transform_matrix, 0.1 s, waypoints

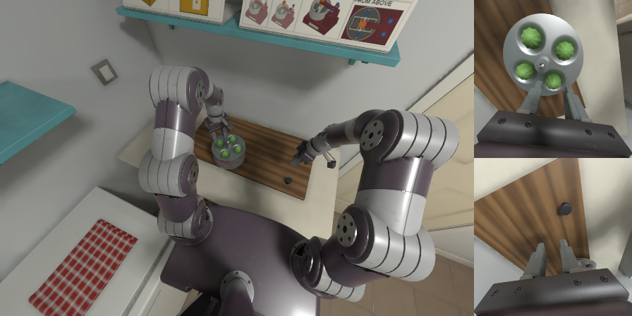R 453 -116 158, 9 29 -95, -96 29 0, 30. L 458 255 182, -1 0 -100, -76 65 1, 43. Base. Head 18 57. Camera 9 21 770, 51 16 -84, 30 -95 0
right matrix: -0.275 -0.957 0.092 0.453 -0.912 0.290 0.290 -0.116 -0.305 -0.004 -0.952 0.158; gripper: 0.030
left matrix: -0.647 -0.762 -0.007 0.458 -0.762 0.647 0.003 0.255 0.003 0.007 -1.000 0.182; gripper: 0.043
base: 0.000 0.000 0.000
head: 0.307 1.000

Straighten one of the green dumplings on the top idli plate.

right matrix: -0.282 -0.955 0.089 0.455 -0.915 0.296 0.275 -0.219 -0.289 -0.004 -0.957 0.140
left matrix: -0.648 -0.762 -0.007 0.458 -0.762 0.648 0.003 0.256 0.002 0.008 -1.000 0.182
head: 0.304 1.000
